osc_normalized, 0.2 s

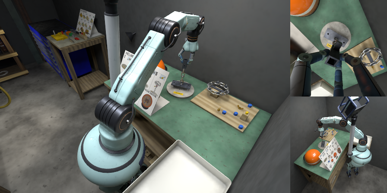R 342 544 241, 1 2 -100, 95 -30 0, 13, tips 0 -33 146, 4 2 147, -5 3 145. Base. Camera 144 -386 738, -7 75 -66, 100 9 -1

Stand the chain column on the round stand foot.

[-0.003, 0.001, -0.011, -0.017, 0.004, -0.013, 0.59, 0.000, 0.000, 0.000, 0.000, 0.000, 0.000, 0.000, 0.000, 0.000, 0.000, 0.000, 0.000]
